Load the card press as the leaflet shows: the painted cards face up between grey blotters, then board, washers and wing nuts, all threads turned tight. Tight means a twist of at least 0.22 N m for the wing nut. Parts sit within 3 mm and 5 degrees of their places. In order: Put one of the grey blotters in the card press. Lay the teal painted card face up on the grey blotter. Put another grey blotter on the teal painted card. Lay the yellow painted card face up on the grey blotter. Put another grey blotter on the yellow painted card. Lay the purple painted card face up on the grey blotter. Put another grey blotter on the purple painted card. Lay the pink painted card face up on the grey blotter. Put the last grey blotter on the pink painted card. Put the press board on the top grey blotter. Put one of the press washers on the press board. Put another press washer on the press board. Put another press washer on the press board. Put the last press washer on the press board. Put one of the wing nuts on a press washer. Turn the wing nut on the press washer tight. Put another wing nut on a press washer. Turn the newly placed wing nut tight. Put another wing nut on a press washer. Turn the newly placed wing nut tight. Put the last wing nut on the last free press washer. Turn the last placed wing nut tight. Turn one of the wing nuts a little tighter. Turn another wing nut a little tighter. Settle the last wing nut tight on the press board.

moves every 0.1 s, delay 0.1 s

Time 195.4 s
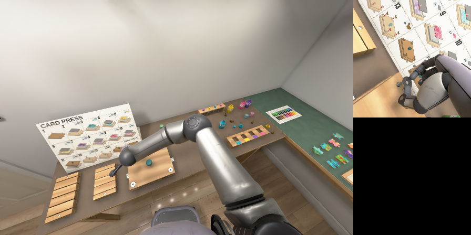C549 R434654318499600502441498581008t514524591i515552593m506537556r492535550e514574308 E495549

R499513500e496511498
R499513499t499501499i500497498m500500501
Rt500501500i500499500m500500501
R500505500t500499500i500501500m500500499
Rt500497500i500502500m500500499
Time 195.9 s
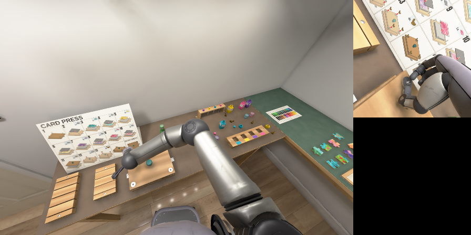C549 R433660319498600505441495581008t514524591i515552593m506537557r492535550e513579307 E495549

Rt500496500i500505500
Rt499492501i499510500m500499503r500499503
Rt500496500i499508499m500499504r500499504
Rm500500505r500499504
Rt500500499
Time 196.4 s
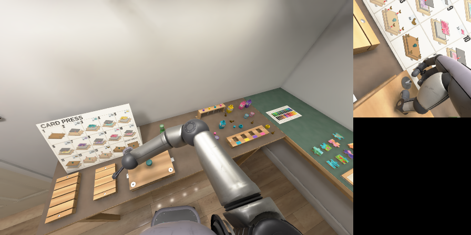C549 R433660319498600505441495581020t514517591i514561592m506536559r492534553e513580307 E495549

hold
Rr500500501
Rm499500501
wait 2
R500490499
R500482499
R500474499
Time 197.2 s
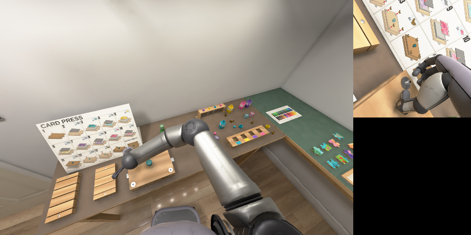C549 R433659319498600505441495581020t514517590i514562592m505537562r492534555e513579307 E495549

R500474499
R500480499
hold
hold
hold
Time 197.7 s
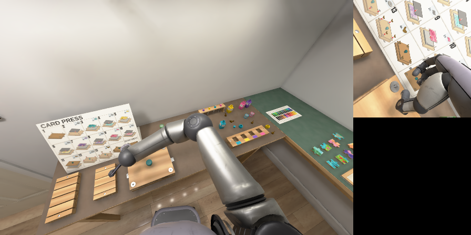C549 R433651318498600505441495581020t514517590i514562592m505537562r492534555e515573308 E495549

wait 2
Rt500499503i500503504m500500503
Rt500492510i501511511m500504519
Rt502481514i501521513m499523537
Rt500476509i503522507m498543536
Rt499481503i505511502m500541522
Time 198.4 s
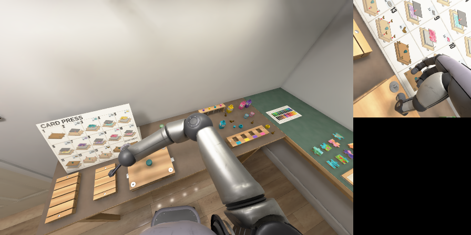C549 R433651319498600505441495581038t514508601i514576604m504541584r492534555e515573308 E495549

Rt498491499i505505499m502529506
Rt499496499m502516500
hold
hold
R499492500
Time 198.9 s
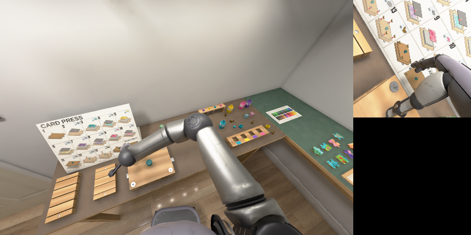C549 R433651319498600505441495581081t513490603i520588605m505588605r492534555e515573308 E495549

R499483500
R500470500e505483501
R500462499e508479501
R500463499
R500468499
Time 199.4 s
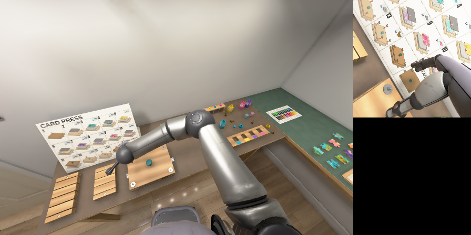C549 R433644319498600505441495581081t513489603i520588605m505589605r492534555e516568308 E495549

R500480499
hold
hold
hold
hold
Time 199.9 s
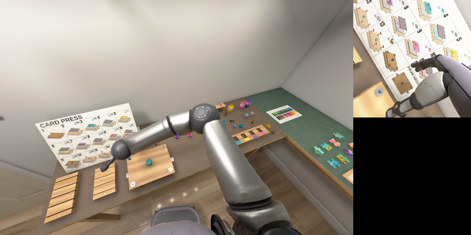C549 R433635319498600505441495581081t513489603i520588605m505589605r492534555e518563308 E495549

hold
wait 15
B501493506
B504480516
B507464528
B510452538
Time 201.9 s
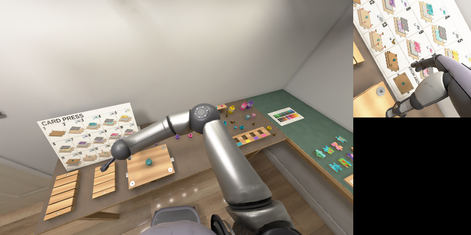C549 R434636319498600505441495581081t513489603i520588605m505589605r492534555e519563308 E495549

B512443545
B514439549
B514438549
B513442546
B511449540
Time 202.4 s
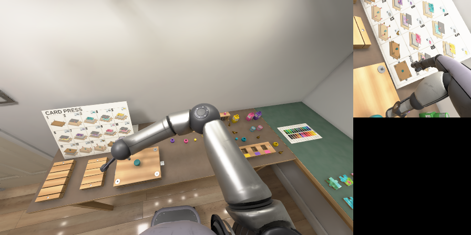C549 R433635319498600505441495581081t513489603i520588605m505589605r492534555e516563307 E495549

B509461532
B506474521
B502489510
hold
hold
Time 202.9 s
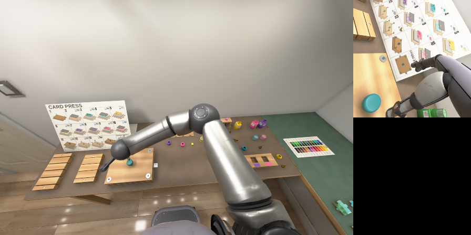C549 R433635318498600505441495581081t513489603i520588605m505589605r492534555e516563308 E495549

hold
hold
hold
hold
R499499499
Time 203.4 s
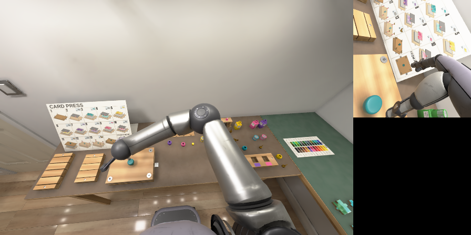C549 R433635319498600505441495581081t513489603i520588605m505589605r492534555e517563308 E495549

hold
hold
hold
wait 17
R509501499500504500500t500504501i500498500m500497500
R520502499500508500500t500515501i500490500m500489500
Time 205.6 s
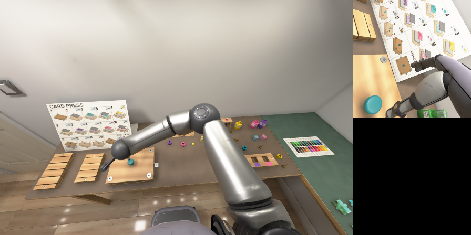C549 R433635319498600505441495581081t513489603i520588605m505589605r492534555e518563308 E495549

R539503498500516501500t500516501i500489500m500487500
R555504498499523501500t499513500i500492499m500487500
R570506497499529501500t499512500i500491500m500488501e539497506
R579507497499533501500t500514500i500488500m500488500e546501506
R584507497499535501500t500513500i500488500m500488500
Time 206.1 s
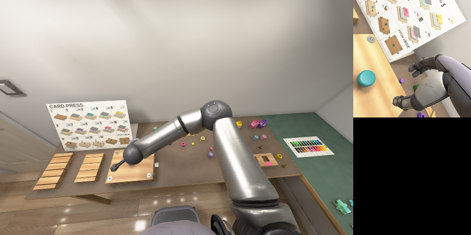C549 R451637318498600504464495593048t512510605i519572606m505570605r492534555e526562310 E495549

R586507497499536501500t500504500i500489500m500490500
R587508496499537501500t500503500i500495500m500495500
R587508496499537500500t500500499i500499500m500499500e552506495
R587508496499537500500t500506499i500498499m500498499r500500499
R587508496498537500500t500501500i500498500m500499500r500501500
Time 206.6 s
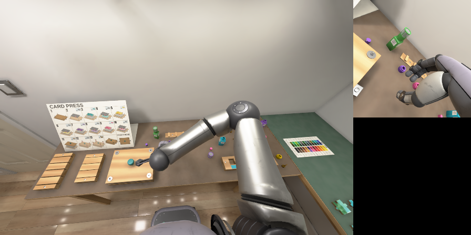C549 R484640317498600504511496599028t513519604i519560606m505560605r492534555e545563311 E495549

R587507496498537500500t500504499i500496499m500497499r500500499
R587507496499537500500t500499500i500499500m500499500r500500501e563505477
R587508496499537500500t500503500i500499500m500499500r500499500e565508470
R587508496499537500500t500505500i500498500m500498500r500500498
R587508496499537500500t500498501i500501501m500501501r500500501
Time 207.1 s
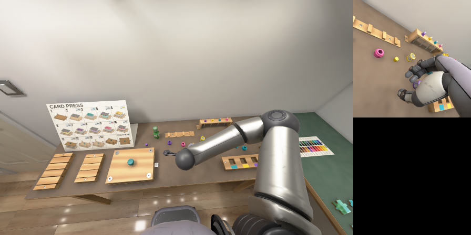C549 R518643317498600503557498582022t513523604i519557605m505557605r492533555e569565304 E495549

R586507496499537500500i500501500r500500501
R586508496499537500500
R585508496499536500500
R585508495499536500500e544515438
R585508495499536500500
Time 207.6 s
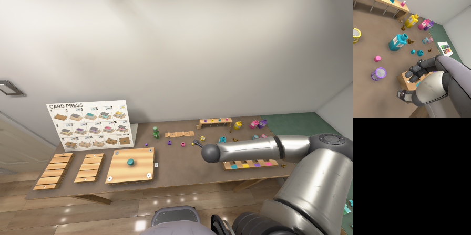C549 R551646316499600502589500546025t512520605i519558605m505558606r492534555e592567285 E495549

R586508496499537500500
R586507496499537500500
R586507497499537500500
R586508496499536500500
R586508496499536500500
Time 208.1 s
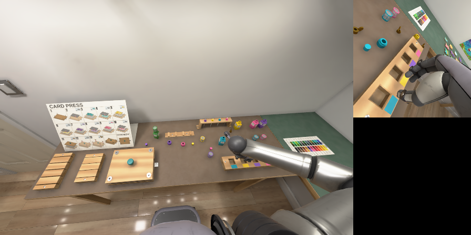C549 R585649315499600501600501498025t512520605i519558605m505558606r492534555e603573263 E495549

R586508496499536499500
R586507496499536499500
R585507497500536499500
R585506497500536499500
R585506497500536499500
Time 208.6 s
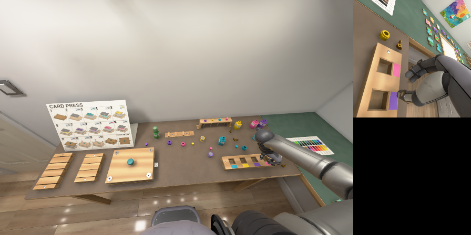C549 R618653313499600500588501452025t512520605i519558605m505558606r492534555e605575257 E495549

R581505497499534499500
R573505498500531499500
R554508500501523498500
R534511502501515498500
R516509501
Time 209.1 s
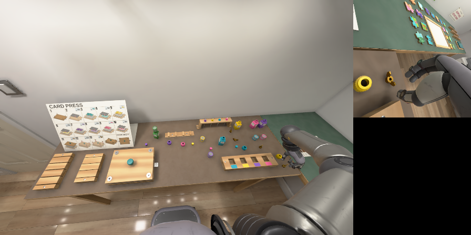C549 R646656312499600499561500420025t512520605i519558605m505558606r492534555e599574272 E495549

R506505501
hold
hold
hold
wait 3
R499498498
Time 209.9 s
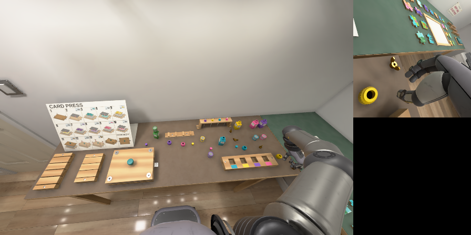C549 R649658313500600500557500418025t512520605i519558605m505558606r492534555e596578278 E495549

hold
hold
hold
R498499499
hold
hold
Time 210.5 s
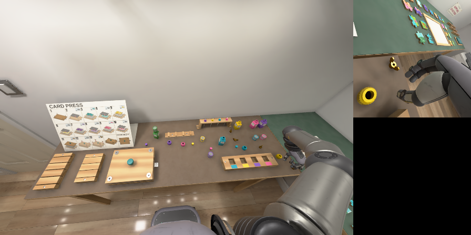C549 R649658312500600500557500418025t512520605i519558605m505558606r492534555e596578278 E495549

B500499500
B497491500
B491479500
B487469500
B488469500
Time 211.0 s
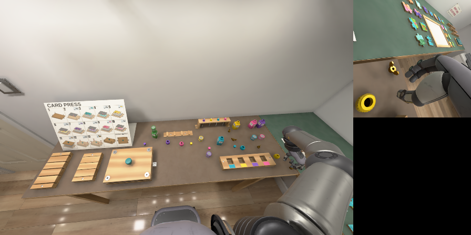C549 R650658312500600500557500418025t512520605i519558605m505558606r492534555e597578277 E495549

B493480500
hold
hold
hold
hold
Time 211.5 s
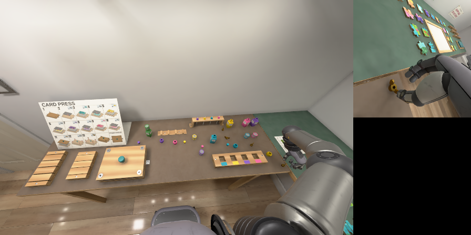C549 R649658312500600500557500418025t512520605i519558605m505558606r492534555e597577277 E495549

hold
hold
hold
hold
hold
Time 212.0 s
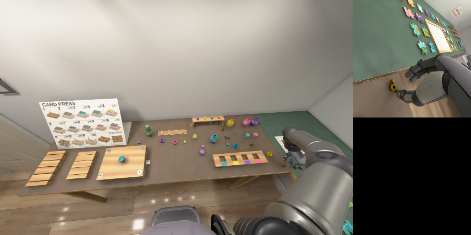C549 R649658312500600500557500418025t512520605i519558605m505558606r492534555e597578277 E495549

hold
R500506499500498500500
R500513499500496500500
R500520499500495500500
R500523499500495500500
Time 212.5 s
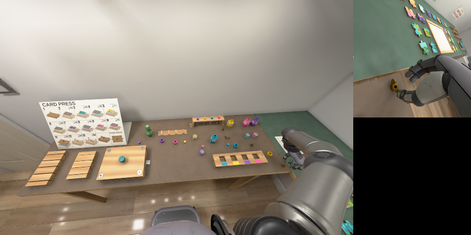C549 R649660312500600500559500419025t512520605i519558605m505558606r492534555e596578278 E495549

R499522499
R499519500
R499512500
hold
hold
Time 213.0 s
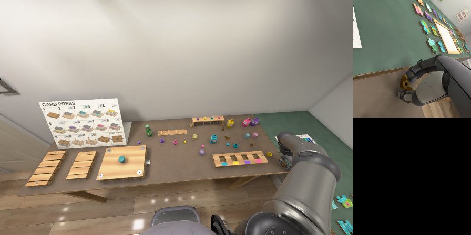C549 R650668312500600500562500421025t512520605i519558605m505558606r492534555e594584281 E495549

R499500499t500506500i500497501m500495500
Rm500494500
Rt500507500i500495500m500494500
Rt500506499i500493499m500494499
Rt500506499i500493499m500494499
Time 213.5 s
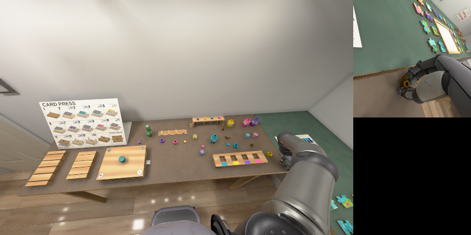C549 R650668312500600500562500421015t512526605i520554606m505552606r492534555e593585281 E495549

Rt500506500i500494500m500495500
Rt501500500i500497500m500495500
Rt501505498i500498499m500499499
R499500499t501511496i499496498m500497497r500500498
Rt501516494i499495497m500496496
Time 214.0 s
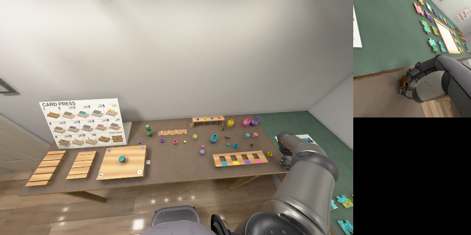C549 R650668312499600500562500421008t513527605i520549605m505548605r492534555e593585281 E495549

Rt501514495m500495497r500500497
Ri499493498m500494498
Rr500500498
Rr500500498
hold
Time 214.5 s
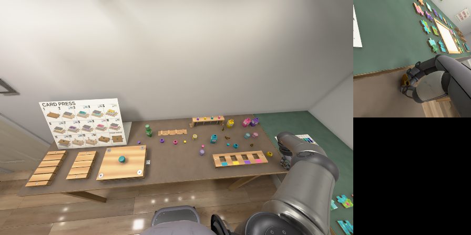C549 R650668312500600500562500421006t512530604i520549605m505548605r492534552e593585281 E495549

Rr500500498
hold
Rt502512496m499493497r500500498
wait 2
R499500500i498493497m500494497r500501499
hold
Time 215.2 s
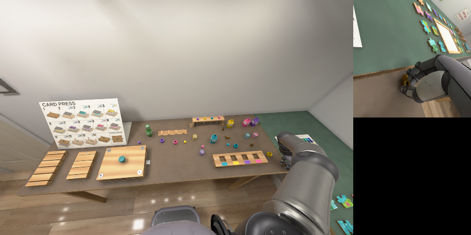C549 R650668312500600500562500421006t513530604i520549605m505548605r492534548e593585281 E495549

hold
hold
R498491500t502513496r500501499
R498480499
R500465495
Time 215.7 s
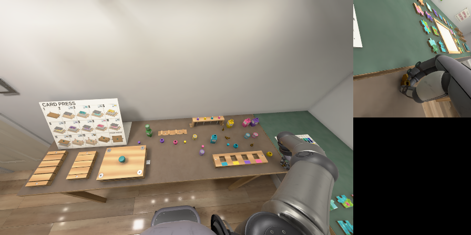C549 R650668313500600500562500422006t513529604i520549605m505548605r492535548e593585281 E495549

R500454489
R501448480
R500448473
R500456473
R499467478
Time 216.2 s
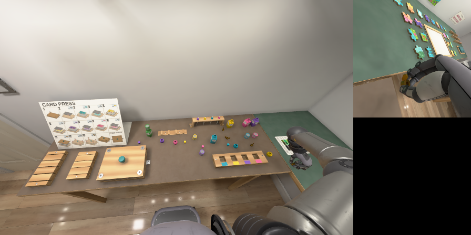C549 R650652308500600500562500421006t513529604i520549605m505548605r492535547e601573268 E495549

R499479487
hold
hold
R499498499
hold
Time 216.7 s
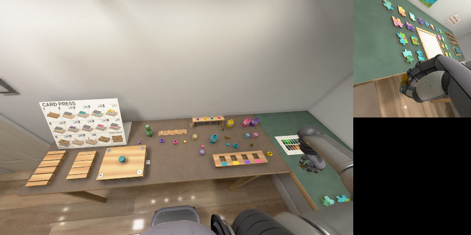C549 R650644303500600500562500422006t513529604i520549605m505548605r492535547e605575256 E495549

hold
B501502503
B503509513
R498499500 B505518529
B508528544
B510536557
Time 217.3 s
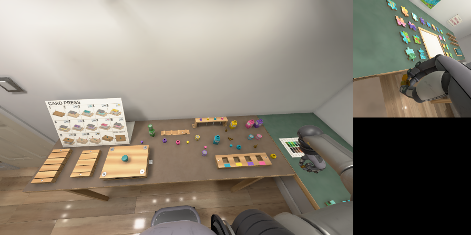C549 R649644303499600500562501421006t513529604i520549605m505548605r492535547e603575257 E495549

B512543566
Rt500513496r500501500 B513548573
B513550577
B513550577
B512547574
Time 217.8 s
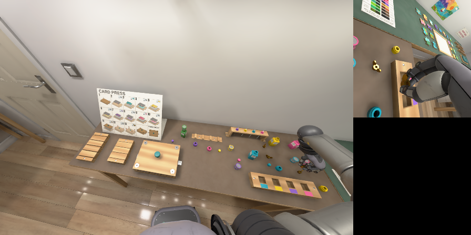C549 R650644302500600500562500421006t512529604i520549605m505548605r492536547e605575256 E495549

B511543566
B509536557
B508528544
B506519530
B503509515
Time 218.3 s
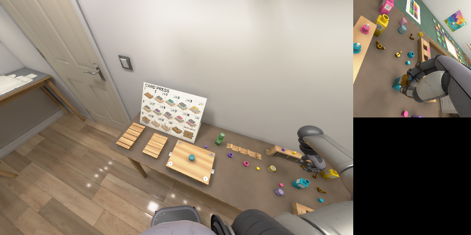C549 R651643302500600500562500421006t512529604i520549605m505548605r492536547e606575256 E495549

hold
hold
hold
hold
hold
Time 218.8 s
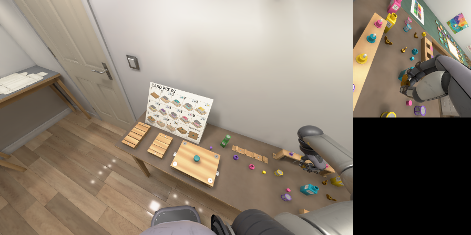C549 R650644303499600500562500421006t512529604i520549605m505548605r492536547e604575257 E495549

hold
hold
R491499502500495500500
R480499505500489500500
R463499510500479500500
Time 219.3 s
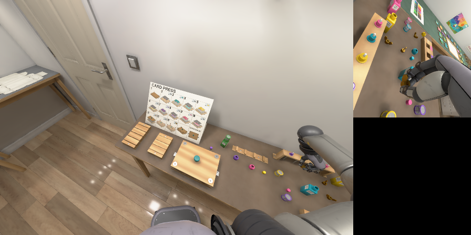C549 R650644303500600500562500422006t512529604i520549605m505548605r492536547e605575256 E495549

R448499514500471500500t502513495
R434499517500463500500
R425499520501458500500
R420499521501455500500
R418499522501453500500
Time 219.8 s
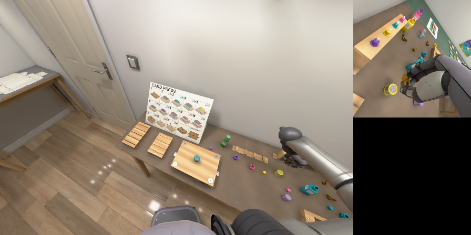C549 R631644308500600500587500451006t512529604i520549605m505548605r492536547e606580247 E495549

R417499522500452500500
R416500522500452501500
R416500522500453501500
R416500522500453501500
R417500522500453501500
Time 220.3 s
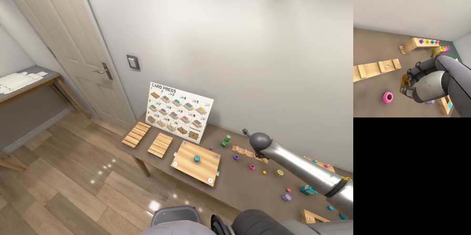C549 R600644317500600500599500512006t512529604i520549605m505548605r492536547e606579247 E495549

R417500522500452500500
R417500522500452501500
R417500522500452500500
R417500522500453501500
R417500522500453500500
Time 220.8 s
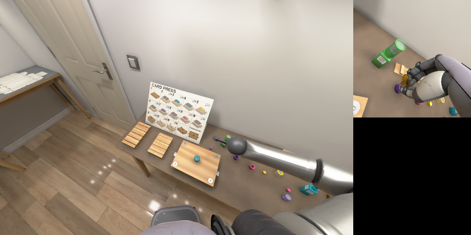C549 R568644325500600500573499569006t512529604i520549605m505548605r492536547e604572262 E495549

R417500522500453501500e472482552
R417500522500453500500e468484551
R417500523500452501500e465485548
R418500522500453500500e460487547
R422500521500455500500e460488542
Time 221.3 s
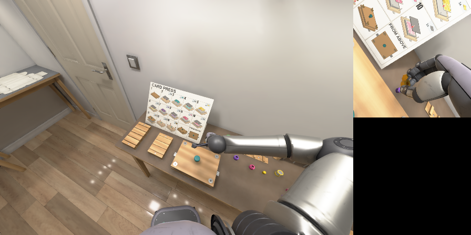C549 R536644333501600500518500598006t512529604i520549605m505548605r492536547e593564283 E495549

R430500519500460500500e462491536
R448505515500471501500
R467509510500482501500
R483509505500491501500
R493506502
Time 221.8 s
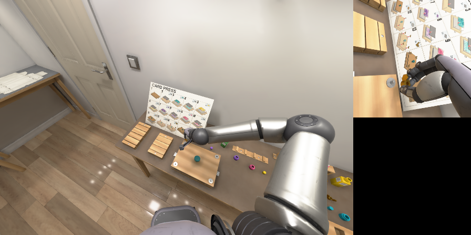C549 R512646340501600500469500595006t512529604i520549605m505548605r492536547e579561296 E495549

hold
hold
hold
R499505500500500499500
R499510500500500498500
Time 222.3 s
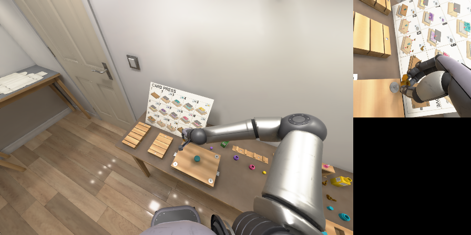C549 R510648341500600500466500594006t512529604i520549605m505548605r492536547e578562297 E495549

R498514500499500498500
R498514500499500498500
R499512500
R500509500
R499508499
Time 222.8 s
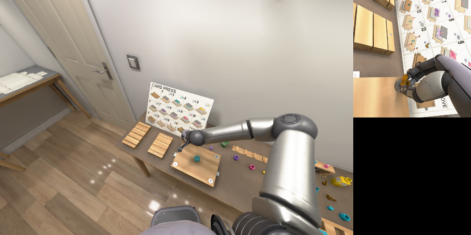C549 R510653341502600499466502594006t512529604i520549605m505548605r492536547e576564299 E495549

R499506499
R499505499
hold
hold
hold
R499501500500510500500
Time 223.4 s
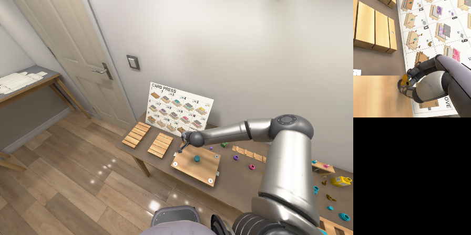C549 R510655341502600499466501594006t512529604i520549605m505547605r492536547e575566300 E495549

R499501500500522500500
R499501500500543500500e480513513
R499500500500561500500
R499500501500574500500
R499500501500580499500t503510497i499496499m500496498
